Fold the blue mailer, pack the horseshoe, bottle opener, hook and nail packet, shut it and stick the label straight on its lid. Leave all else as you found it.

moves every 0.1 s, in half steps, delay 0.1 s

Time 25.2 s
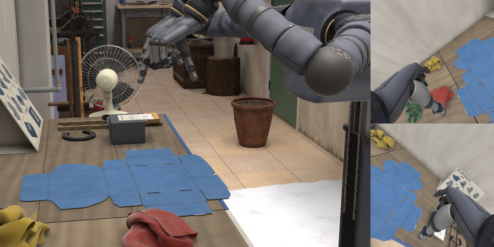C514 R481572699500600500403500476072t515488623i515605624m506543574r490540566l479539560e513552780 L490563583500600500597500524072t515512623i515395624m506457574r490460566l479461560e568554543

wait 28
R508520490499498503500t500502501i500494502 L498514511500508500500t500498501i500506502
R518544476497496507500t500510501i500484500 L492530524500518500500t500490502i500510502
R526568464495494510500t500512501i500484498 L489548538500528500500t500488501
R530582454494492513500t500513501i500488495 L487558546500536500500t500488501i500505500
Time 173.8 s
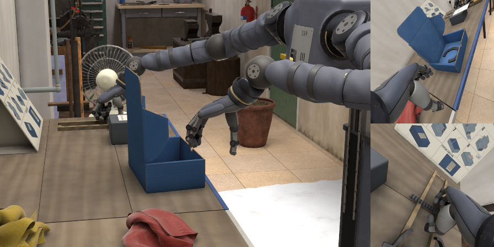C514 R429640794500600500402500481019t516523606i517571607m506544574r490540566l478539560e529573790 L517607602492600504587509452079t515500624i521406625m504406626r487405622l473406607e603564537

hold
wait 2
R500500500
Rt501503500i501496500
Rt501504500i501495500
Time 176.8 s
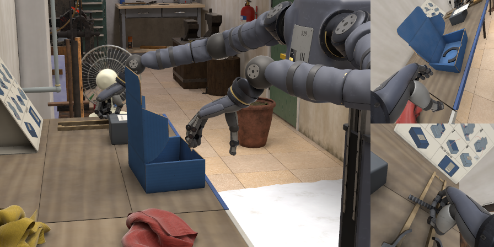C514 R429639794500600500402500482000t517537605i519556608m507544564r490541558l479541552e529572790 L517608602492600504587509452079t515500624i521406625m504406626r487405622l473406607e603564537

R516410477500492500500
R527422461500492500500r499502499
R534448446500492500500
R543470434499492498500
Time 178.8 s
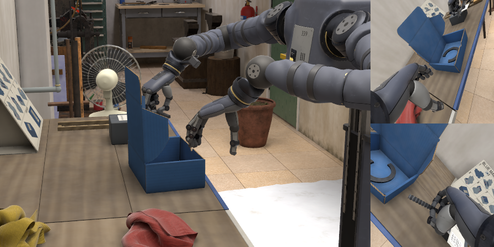C514 R477615711500600500411500454000t517537605i519556608m507545563r490543556l478542551e534566796 L517607602492600504587509452079t515500624i521406625m504406626r487405622l473406607e603564537

R543500405500492500500
R535502403500494500500
R527502396500494500500
R518504393500494500500
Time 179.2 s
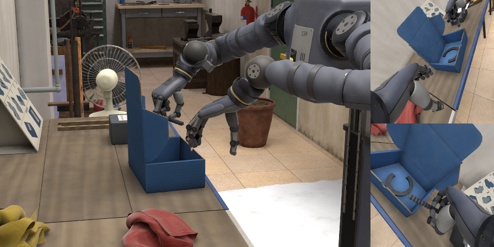C514 R487616688500600500414500449000t517537605i519556608m507545563r490543556l478542551e522578782 L517607602492600504587509452079t515500624i521406625m504406626r487405622l473406607e603564537

R510506391500494500500t505524484i507474477e447536394
R504510392500494500500
R501514399500494500500
R499528422
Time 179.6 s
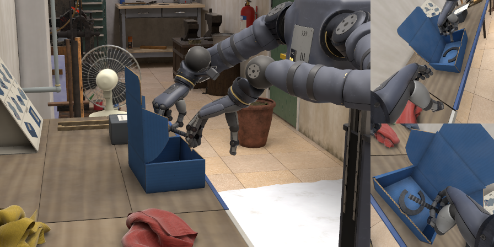C514 R488617664500600500416500445000t517537605i519556608m507545563r490543556l478542551e511586760 L517607602492600504587509452079t515500624i521406625m504406626r487405622l473406607e603564537

R500546452498498501500
R501564480498498501500
R501576494
R500574500e519524507
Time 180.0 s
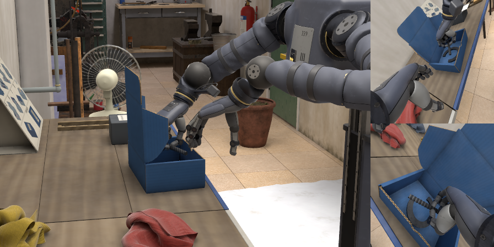C514 R488628655500600500417500444000t517537605i519556608m507545563r490543556l478542551e510592749 L517607602492600504587509452079t515500624i521406625m504406626r487405622l473406607e603564537

R501562502e514516507
R499544503
R501530502
R501516502
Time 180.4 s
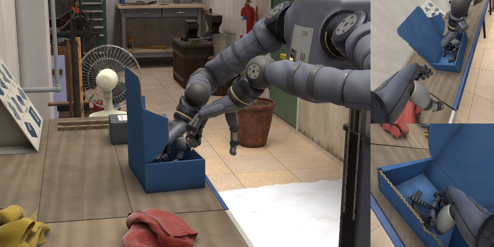C514 R488641655500600500417500444000t517537605i519556608m507545563r490543556l478542551e514597750 L517607602492600504587509452079t515500624i521406625m504406626r487405622l473406607e603564537

R500504500
R500500500
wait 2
Rt502513493i503484490
Rt500501500i500499500
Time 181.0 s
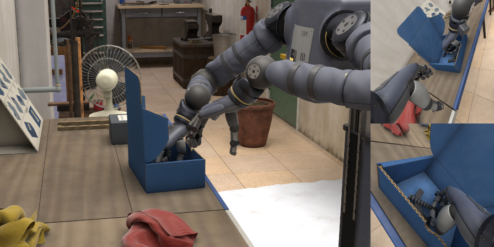C514 R488642655500600500417500444000t517537605i519556607m507545563r490543556l478542551e515598750 L517607602492600504587509452079t515500624i521406625m504406626r487405622l473406607e603564537

Rt500499500i500501500
Rt500498500i499503500
Rt500497499i499503499
Rt500493500i499508499m500499503r500499502l500499502
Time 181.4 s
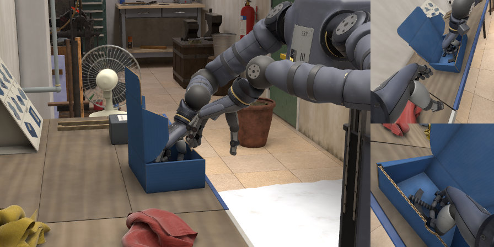C514 R488642655500600500417500444002t517535606i518558608m507545563r490543556l478542551e515598750 L517607602492600504587509452079t515500624i521406625m504406626r487405622l473406607e603564537

Rt500488501i499512499m500499507r501497503l500499504
R500500500t500492502i499509500m500498507r500498506l500499503
Rt500496500m500499507r500499504l501498503
Rm500500505l501498503
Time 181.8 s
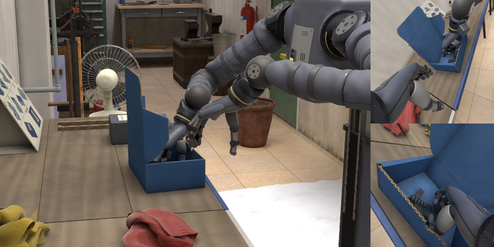C514 R488642655500600500417500444017t517524607i517569607m507544569r490540559l478540554e515598750 L517607602492600504587509452079t515500624i521406625m504406626r487405622l473406607e603564537

Rr500500502l501499504
Rr500500502
Rm500500501r500500502
Rr500500502l500500501
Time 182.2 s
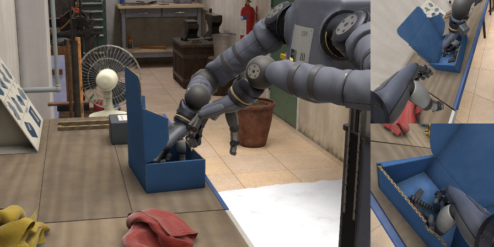C514 R488642655500600500417500444018t517524606i517570607m507543573r490540563l479539559e515598750 L517607602492600504587509452079t515500624i521406625m504406626r487405622l473406607e603564537

R500476500r500500502
R500434500r500500502
R499404503
R502400506
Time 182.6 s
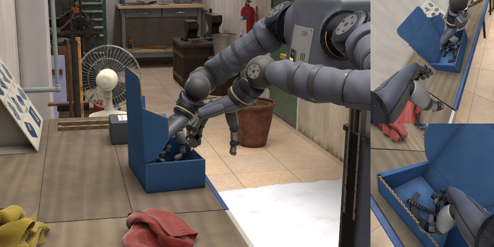C514 R488633655500600500417500444018t517524606i517570607m507543574r490540566l478539559e513596750 L517607602492600504587509452079t515500624i521406625m504406626r487405622l473406607e603564537

R501416523502502499500e478462510
R500442550501504497500e492464539
R500468577502504496500
R500484595502504496500
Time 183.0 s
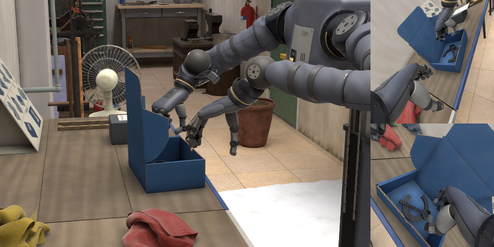C514 R488618663501600500416501445018t517524606i517570607m507543574r490540566l478539559e509588754 L517608602492600504587509452079t515500624i521406625m504406626r487405622l473406607e603564537

R499492604501506494500
R495494606503508493500
R490494605503508493500
R483496602503506493500
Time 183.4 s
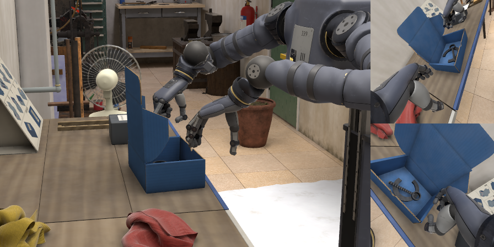C514 R488616685504600502414505449018t517524606i517570607m507543574r490540566l478539559e517582773 L517607602492600504587509452079t515500624i521406625m504406626r487405622l473406607e603564537

R476498599504506495500
R471500598504508495500e549442568
R468498597503510493500
R465498597503510493500
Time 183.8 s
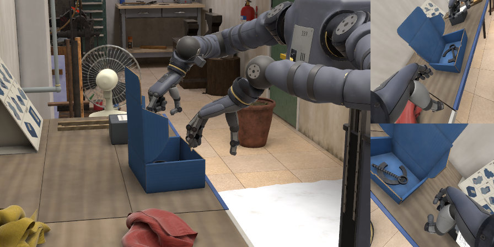C514 R483615706509600503412509454018t517524606i517570607m507543574r490540566l478539559e528571790 L517607602492600504587509452079t515500624i521406625m504406626r487405622l473406607e603564537

R464500598503508493500
R462500599503508493500
R462500599503510493500
R464500598503510493500
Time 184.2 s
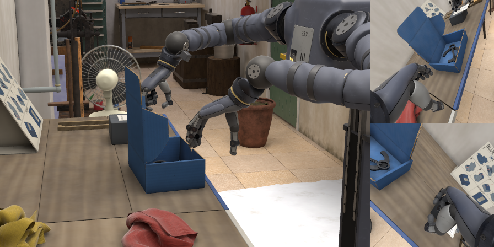C514 R476615728514599504409515460018t517524606i517570607m507543574r490540566l478539559e538561799 L517607602492600504587509452079t515500624i521406625m504406626r487405622l473406607e603564537

R464500598503508493500
R464500598503508493500
R464502595503508493500
R468506593504508495500
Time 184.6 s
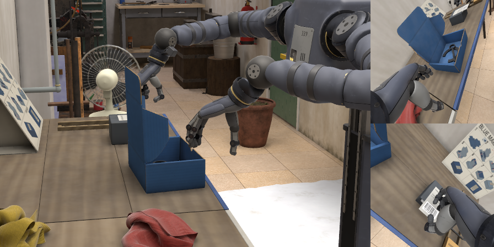C514 R469615749520598505408520466018t517524606i517570607m507543574r490540566l478539559e545555803 L517607602492600504587509452079t515500624i521406625m504406626r487405622l473406607e603564537

R468508593504508495500
R468510593505510492500
R465516597505510492500
R463522601503508493500
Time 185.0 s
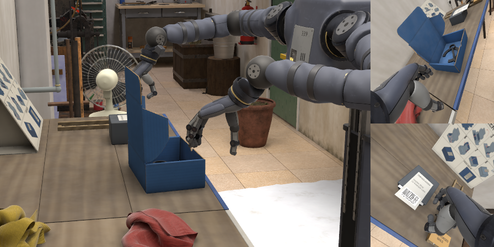C514 R463616767524597506407525472018t517524606i517570607m507543574r490540566l478539559e546554804 L517607602492600504587509452079t515500624i521406625m504406626r487405622l473406607e603564537

R464528602503508493500
R466532598504510495500
R472530585504508495500
R477522567504506495500
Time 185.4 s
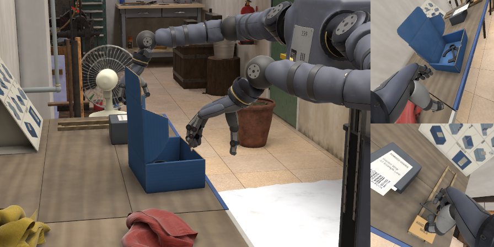C514 R455623791530595505407530480018t517524606i517570607m507543574r490540566l478539559e542558802 L517607602492600504587509452079t515500624i521406625m504406626r487405622l473406607e603564537

R485514543503504498500
hold
R499500503
hold
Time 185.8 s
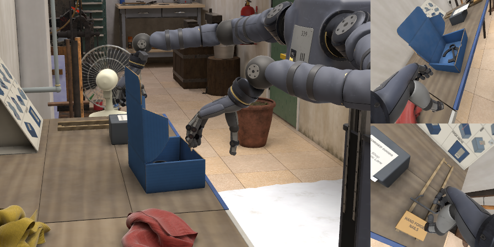C514 R453626798532595506407532482018t517524606i517570607m507543574r490540566l478539559e538561799 L517607602492600504587509452079t515500624i521406625m504406626r487405622l473406607e603564537

hold
R500516500e497498499
R501534502
R503548501
